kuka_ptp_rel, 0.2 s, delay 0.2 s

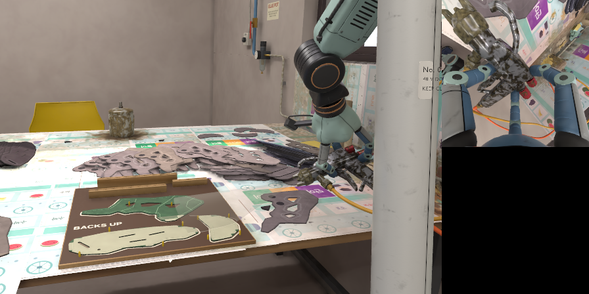R joints -31 3 136 -65 48 145, 348 45 167, 39 -47 -79, 35 -72 60, 59, tips 0 -45 145, 31 18 146, -29 16 146. Torso joints 188. Base. Camera -395 428 394, 96 -14 -26, -14 -99 2

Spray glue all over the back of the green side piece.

PTP_REL {A1 -1.08, A2 1.26, A3 -1.40, A4 -0.13, A5 0.78, A6 0.16}
GRIP(44.5)
SET_index({index_x -1.0, index_y -0.9, index_z 0.0})
SET_middle({middle_x 1.0, middle_y 1.2, middle_z 0.0})
